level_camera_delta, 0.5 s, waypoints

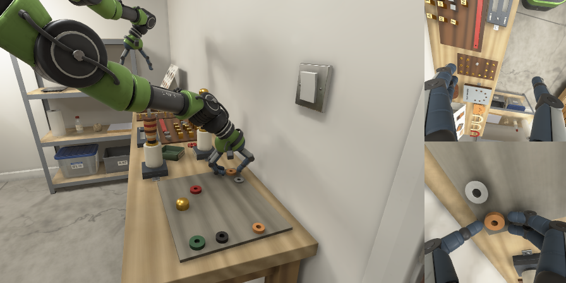R 59 372 680, 7 99 14, -100 7 -4, 38, tips 0 -28 130, 12 27 131, -12 27 131. L -387 86 1259, 0 100 0, -92 0 -40, 126, tips 0 75 145, 12 -74 147, -12 -74 147. Base. Camera 383, 0 36 93, 100 0 0

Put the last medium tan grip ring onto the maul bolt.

R500500500500500500481t500507499i500494499m500494499 L500500500500500500500 B500500500
